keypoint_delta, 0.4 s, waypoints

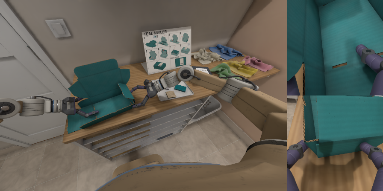R -60 429 350, -86 49 -13, -22 -12 97, 87, tips 0 -53 146, 0 51 146. L -278 451 319, 72 54 43, 30 32 -90, 72, tips 0 44 146, 0 -44 146. Base. Camera 481, 0 76 65, 100 0 0

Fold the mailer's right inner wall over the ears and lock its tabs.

R489499514510500491498501478t500502501i500500500 L501510497491500516504507485t500497500i500529496 B500500500
